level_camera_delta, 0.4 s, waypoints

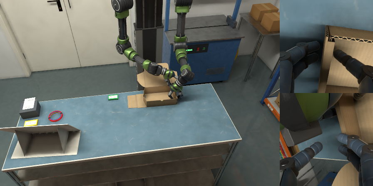R 258 1152 1286, 59 79 -18, -78 61 13, 26, tips 0 -15 146, 12 27 150, -12 28 151. L 244 1226 1215, 0 100 0, -99 0 -14, 23, tips 0 21 145, 12 -20 147, -12 -20 147. Base. Camera 2055, -2 69 72, 100 3 0

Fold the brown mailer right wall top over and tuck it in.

R504484504501499500503t500500500i500494499m500506500 L500500500500500500499t500500500i500501500m500500499 B500500500
